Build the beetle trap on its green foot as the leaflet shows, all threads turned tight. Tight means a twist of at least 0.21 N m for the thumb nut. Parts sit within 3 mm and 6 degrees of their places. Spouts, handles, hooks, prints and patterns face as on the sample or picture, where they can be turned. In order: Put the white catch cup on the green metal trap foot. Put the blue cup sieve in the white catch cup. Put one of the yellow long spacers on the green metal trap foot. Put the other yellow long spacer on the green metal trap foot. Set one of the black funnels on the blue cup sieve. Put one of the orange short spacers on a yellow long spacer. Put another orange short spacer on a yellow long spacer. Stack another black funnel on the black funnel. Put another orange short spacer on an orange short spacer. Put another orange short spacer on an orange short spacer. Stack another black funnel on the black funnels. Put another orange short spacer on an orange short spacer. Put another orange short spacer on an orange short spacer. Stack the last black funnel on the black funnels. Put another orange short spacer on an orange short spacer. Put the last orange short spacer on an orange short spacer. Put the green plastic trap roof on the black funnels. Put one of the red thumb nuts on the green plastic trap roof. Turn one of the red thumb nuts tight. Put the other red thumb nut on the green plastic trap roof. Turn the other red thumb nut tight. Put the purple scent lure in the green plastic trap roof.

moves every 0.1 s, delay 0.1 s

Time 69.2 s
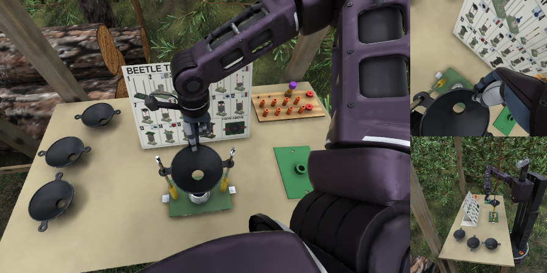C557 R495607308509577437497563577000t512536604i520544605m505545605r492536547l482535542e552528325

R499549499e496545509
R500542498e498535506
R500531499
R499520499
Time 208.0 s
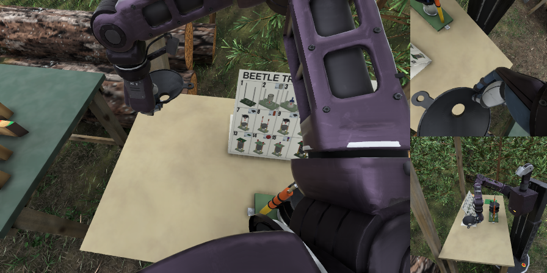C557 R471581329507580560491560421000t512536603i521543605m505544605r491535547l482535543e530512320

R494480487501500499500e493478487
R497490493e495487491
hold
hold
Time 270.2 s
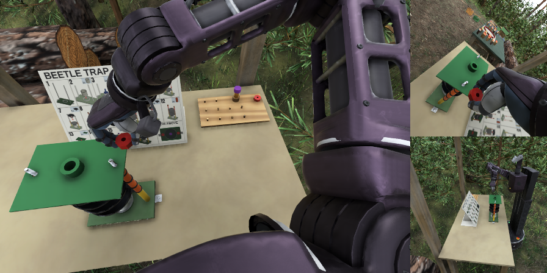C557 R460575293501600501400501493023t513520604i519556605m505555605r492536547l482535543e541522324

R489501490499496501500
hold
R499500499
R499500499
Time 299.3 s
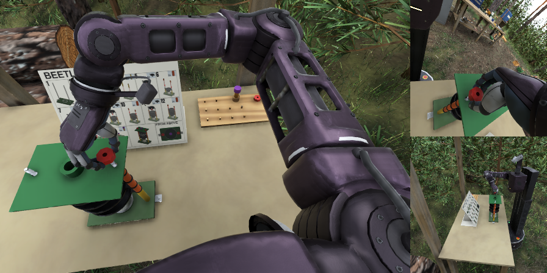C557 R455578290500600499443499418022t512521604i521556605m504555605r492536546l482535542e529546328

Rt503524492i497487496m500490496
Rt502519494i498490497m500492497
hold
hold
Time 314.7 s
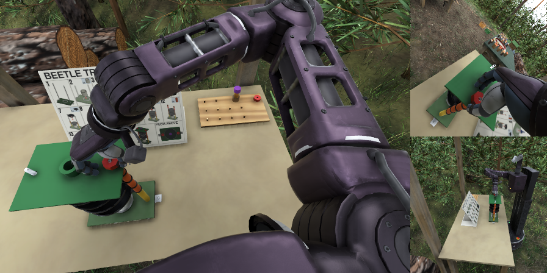C557 R455584289499600500402499479040t512513604i520565605m505566605r492533555l482533550e536540328

hold
hold
hold
Rt500508500i500492500m500492500
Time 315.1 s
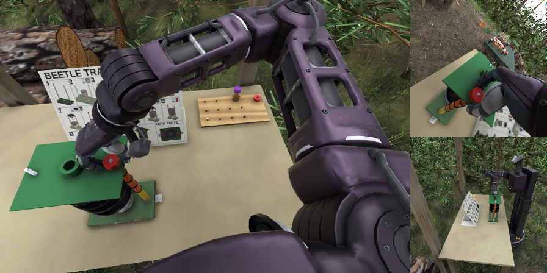C557 R455584290500600500402500479040t512513604i520565605m505566605r492533555l482533550e536540328

Rt500512500i500488500m500488500
Ri500489500m500489500
Rt501506499i500499500m500498499r500501500
Rt503521493i498493497m500494496r500501498l500500498
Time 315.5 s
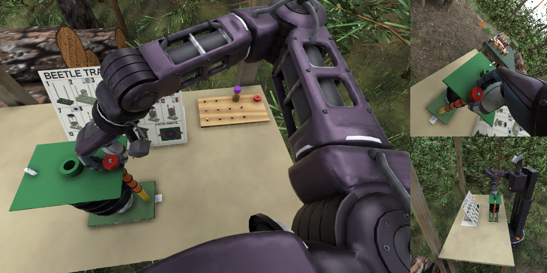C557 R455584290500600500402500479026t512519605i520557606m505557606r492533555l482533550e536540328

Rt505536483i497484494m499486492r500500497
Rt506541478i497480492m499482491l501500498
Rt506541478i498478491m499481491r500500498l501500498
Ri498476491m500480491r500500498
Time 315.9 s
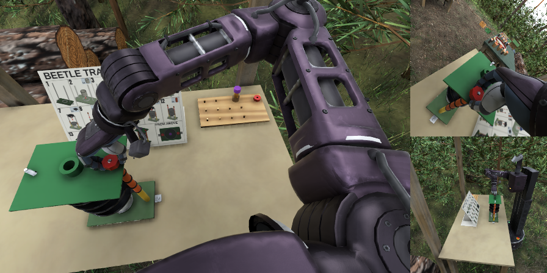C557 R455584290500600500402500479022t512523604i519558605m504556604r492533552l483533548e536540328

Rr500500498l500500498
Ri496478491r500500498l500500498
Rt506538480i496480492m498483492r500500498
R499499497500505500500t506535484i496483494m498485494r499500498l500501498
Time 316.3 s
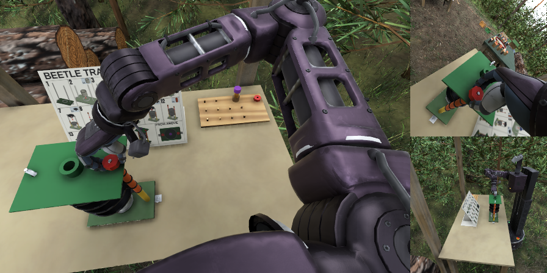C557 R455584290500600500402500479021t510522604i520556605m506556604r492534550l482533546e536540328

R499499498500520500500t507532486i498484495m498486495r499501498
R499500498500534500500t507530487i497485495m499487495
R499500498500541500500t507529488l500501499e479481495
R498500498500538500500t507528489i497486495m500488495r500501499l500501499e476470493
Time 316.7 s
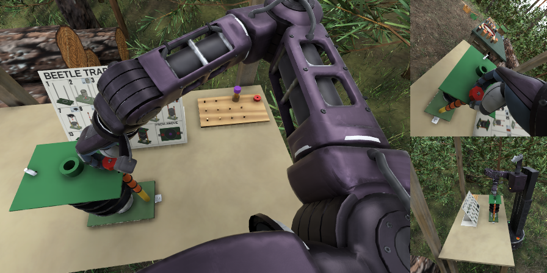C557 R455584290500600500401500517022t510522604i521557605m505556605r491534548l482534544e532537328

R498499498500524500500t507527489
Rr500501499l500501499
hold
Rt507531487i498484495m499487495r500501499
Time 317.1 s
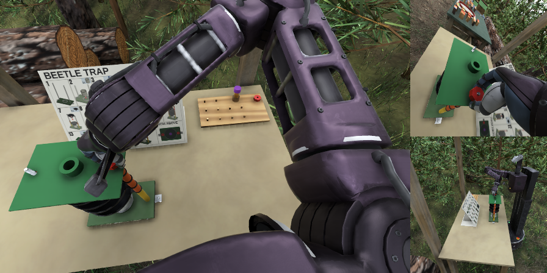C557 R456584290500600500407500537022t511521604i520557605m505556605r492535547l482535543e528531326

R498500498501501500500t507534485i498482494m499485494r500501500
R498500498501512500500e489481494
R498500498500528500500m500486494e474459483
R498500498500539500500t508533486i497483494e462446472
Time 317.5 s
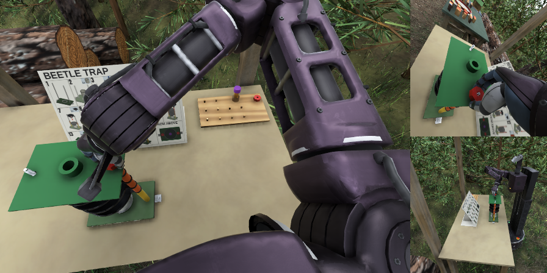C557 R455584290500600500414500552022t510522604i520556605m505556605r492536547l481535543e523524323

R498500498500543500500e458444462
R498500499501532500500t509531487i497484495m500487495e468459468
R499500499501517500500
hold
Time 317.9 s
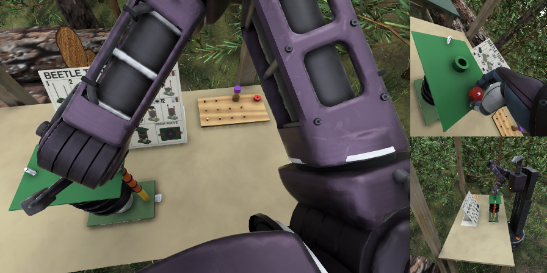C557 R456584290500600500443500582022t511521604i519557605m505556605r492536547l481535543e512508313

Rt508530487i499484494
Rt507530488m500488495
R498500498500503500500t506529488i498485495e496496495
R497500498500512500500e488486484
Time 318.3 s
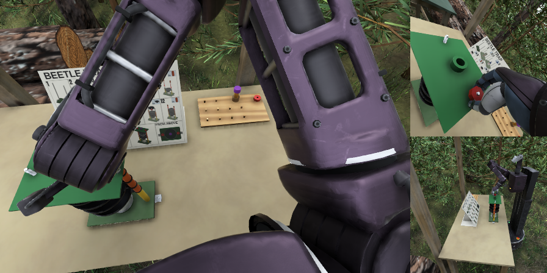C557 R456584290500600500445500584022t513521604i520557605m505555605r492536547l481535543e511508312

R497500498500521500500e481483478
R497500498500526500500t506531488i498484495e480495486
R497500499500524500500
R498500499500515500500
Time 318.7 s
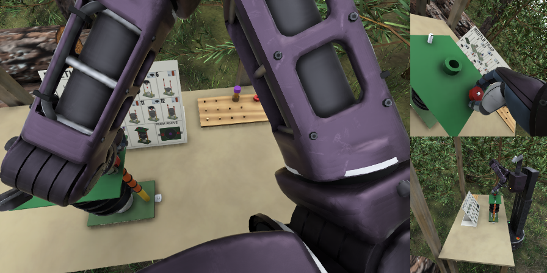C557 R456584290500600500472500596022t512521604i520557605m505556605r492536547l481535543e504505306

hold
hold
R497500499500516500500t507529488i498485495m499488495e488491484
R497500500500533500500e478485471
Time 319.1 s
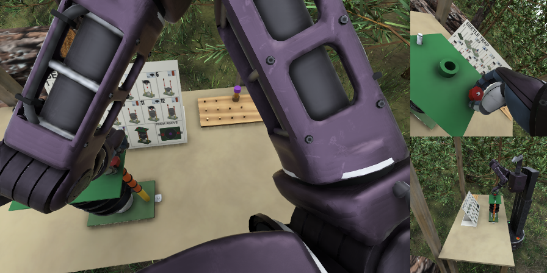C557 R456584290500600500484500599022t512521604i520557605m505555605r492536547l481535543e502503304

R497500499500542500500t506528489m499489495e475485466
R497500500500541500500e478490471
R498500500500528500500t506529489
R498500500
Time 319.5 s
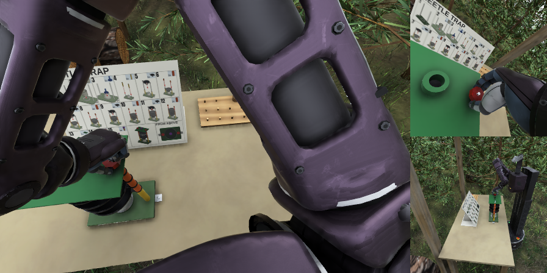C557 R456584290500600500533500594022t512522604i520557605m504556605r492536547l481535543e494499294

Rt507530488i498484495m500488495
hold
hold
R498500501500514500500e494498490
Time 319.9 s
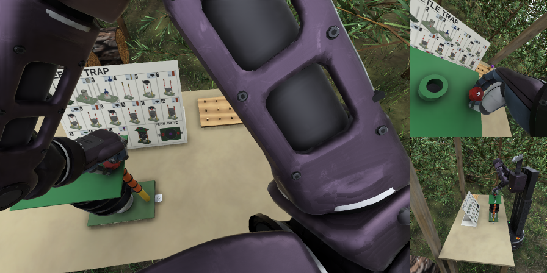C557 R456584290500600500535500594022t512522604i520557605m504556605r492536547l481535543e494499293

R498500501500517500500
hold
hold
Rt506529488
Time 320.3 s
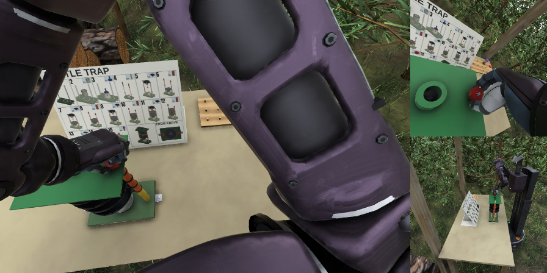C557 R456584290500600500548500587022t512521604i520557605m504556605r492536547l481535543e492499291

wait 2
Rt503515496i499492498m501494498
Rt501500500i500499500m500499500
Rt500498500i500502500m500502500
Rt500496500i500504500m499504500
Rt501491500i500510500m500510500r500500501l500500501
Ri500510500m501510500r500500503l501498504
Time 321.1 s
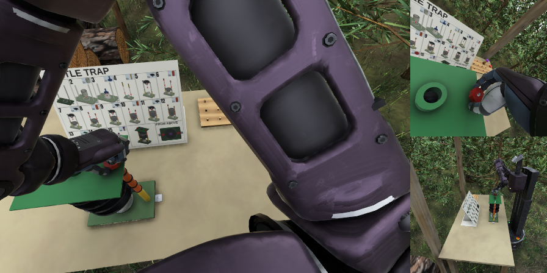C557 R456584290500600500549500587032t512516605i520561605m504560605r492536547l481535543e492499291

Rm501506500r500499503l500499503
Rt501499500i500503500m501503500r500498505l501498504
Rt500502500i500499500m501501500r500499503l500500503
Ri500498500r500500503
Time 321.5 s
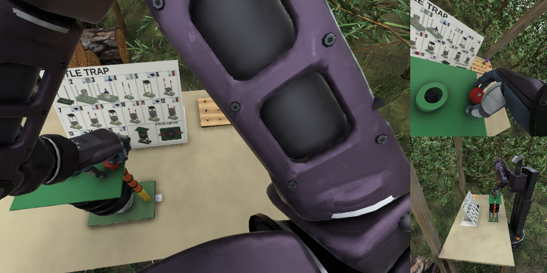C557 R456584290500600500549500587043t513511605i520568605m505566605r492534552l482533547e492499291

R500500499500494500500t500503500i500499500m501500500r500499503l500500503
R500500499500482500500t500508499i500497499m500496499r500499502l501499501e508500509
R500499499500470500500t501513498i499495499m500494499r500500499l501500498e514503519
R500499500500462500500i499494499m500494499l501500498e519506526
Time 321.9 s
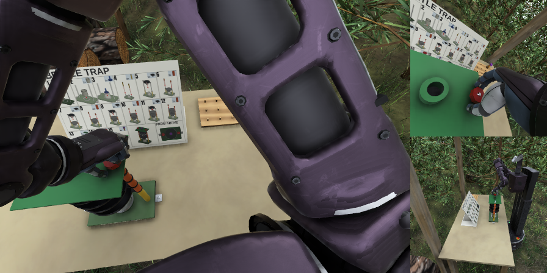C557 R456584290500600500529500596033t513518604i520565605m505563604r492534554l482533549e495499294

R500500500500458500500t500495501i500501501m500502501r500500501l500500501e523510530
R501500500500457500500t499491501r500500502l500500501e527513532
R501500500500459501500t498490501l500500502e528505523
R500500500500463501500t499495500r500500501l500500501e525489506
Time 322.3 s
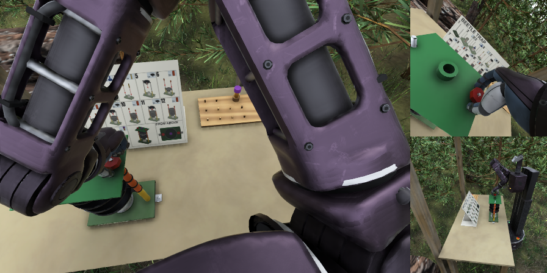C557 R455584290500600500472500596039t513513605i520565606m505565605r492534555l482533549e505503305

R500499499500473500500t500499500e518482495
R500499498500486500500t500501500
R499500499500496500500
hold
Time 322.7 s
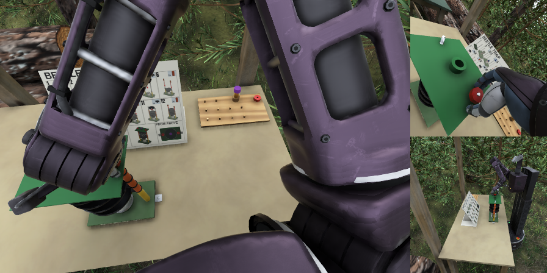C557 R455584290500600500449500586040t513512605i520565606m505565605r492534555l482533550e509498304

hold
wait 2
R500498499
R499497500
R496497505
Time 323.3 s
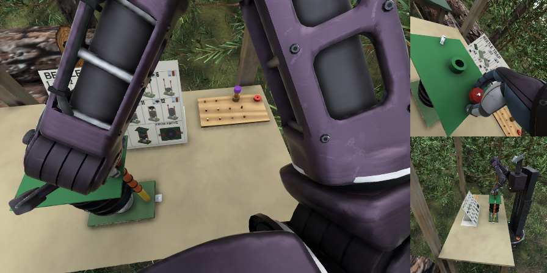C557 R456584290500600500449500586040t513513605i520565606m505565605r492534555l482533550e510498304

R493498509
R489500507
R485500503
R483500505t501506500
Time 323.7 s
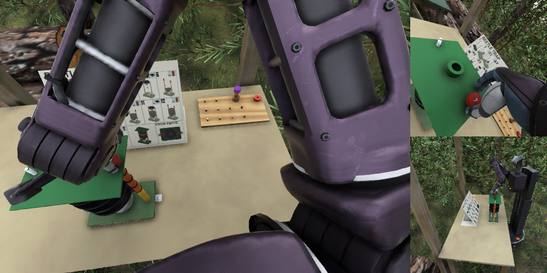C557 R453583293500600500449500586046t511507605i520565606m505565605r492534555l482533550e508499305

R485500509t502509500
R491500515t502512500
R499500517t499513499e507500504
R507500516t497513499
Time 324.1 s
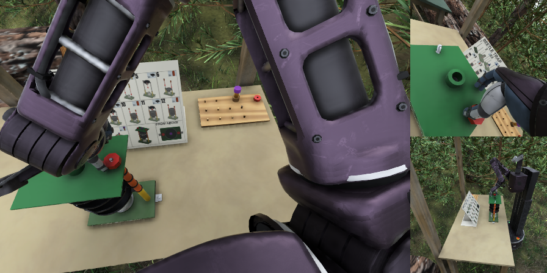C557 R448583296500600500449500586043t517509605i520565606m505565605r492534555l482533550e509501306

R513500512t494509499
R517500504t492503499
R517501497t492498500
R513501489t494494500
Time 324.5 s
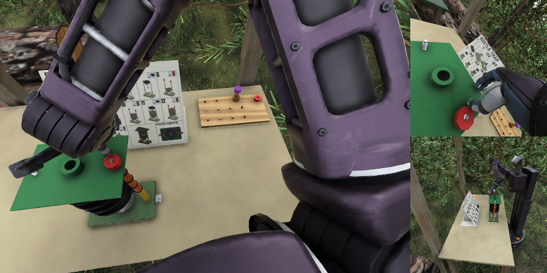C557 R453583300500600500449500586030t513523603i520565606m505565605r492534555l482533550e514500307

R507500484t497491501
R500500482t499489501
R493500483t503488502
R487500486t506489502
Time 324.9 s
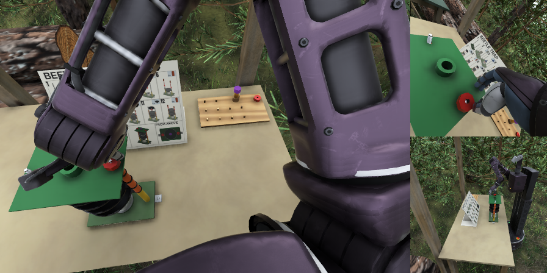C557 R455583295500600500449500586035t504518603i520565606m505565605r492534555l482533550e511499305

R482500492t511492502
R481500501t513498501
R484500507t513505501e495502498
R490500508t510510500
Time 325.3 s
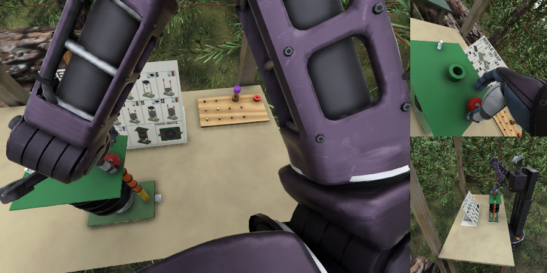C557 R450583294500600500449500586052t511501604i520565606m505565605r492534555l482533550e507500305

Rt504511500
Rt500510499
Rt498506500
Rt495501500
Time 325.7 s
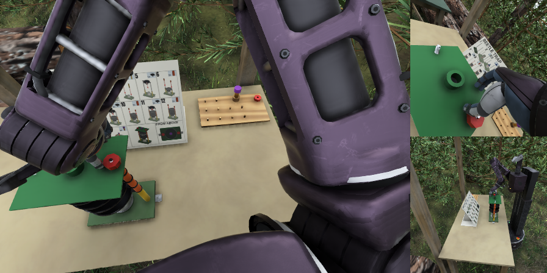C557 R448583295500600500449500586039t518513604i520565606m505565605r492534555l482533550e508500304

R500500503t494499501
R501500509t494499500
R505500513t494499500
R511500513t492501500
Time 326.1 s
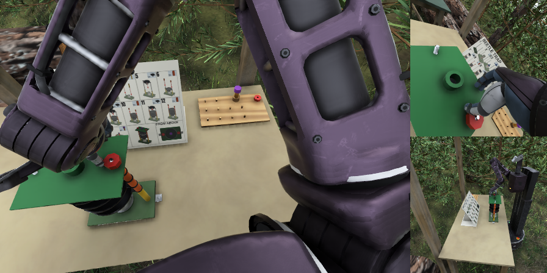C557 R448583297500600500449500586041t518512605i520565606m505565605r492534555l482533550e510500306

R516500509t489502500
R520500503
R519501498t485496500
R514502497t483491500
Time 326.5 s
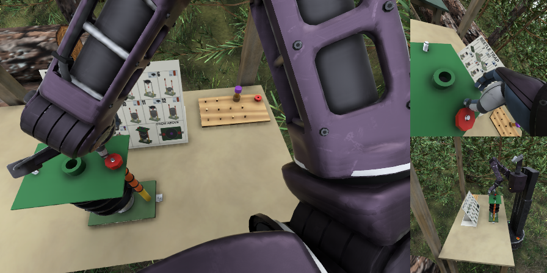C557 R453582300500600500450500587029t523524604i520565606m505565605r492534555l482533550e515499307

Rt484486499
Rt491486499
Rt501495500
Rt508500501
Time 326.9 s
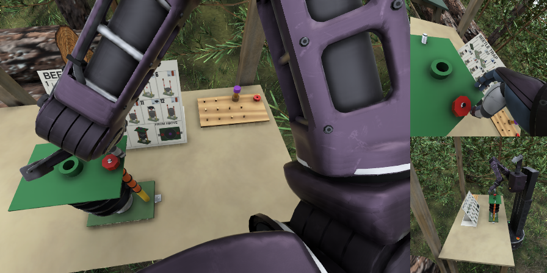C557 R455583299500600500449500586042t503511603i520565606m505565605r492534555l482533550e514500307

Rt509503501
R500500499t507503501
R501500494t507504501
R501500487
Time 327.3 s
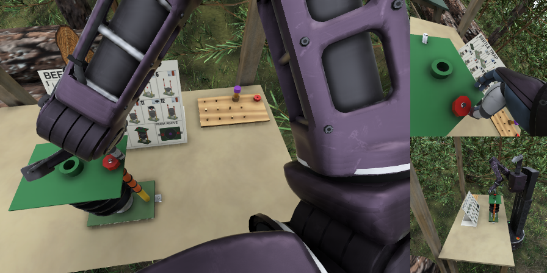C557 R455583299500600500449500586042t509511604i520565606m505565605r492534555l482533550e514499307

R497500483t507503500
R492500483t508500500
R486499486t510499500e485498491
R482499490t515496501e485499492
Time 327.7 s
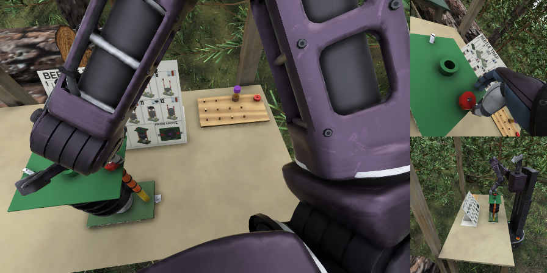C558 R454583294500600500449500586035t503518603i520565606m505565605r492534555l482533550e510499304

R483499491t520495502
Rt524497502
Rt530499502
Rt534500502
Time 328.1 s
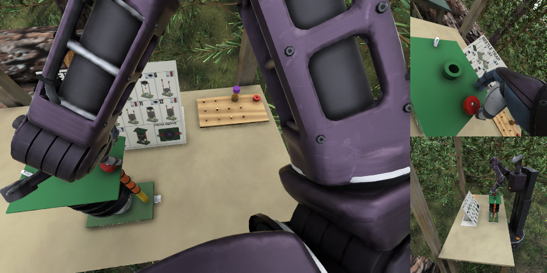C558 R451583293500600500448500585040t495513602i520565606m505565605r492534555l482533550e507499303

Rt535501502
R494499492t536502501
R501499491t534504501
R508499495t535504500
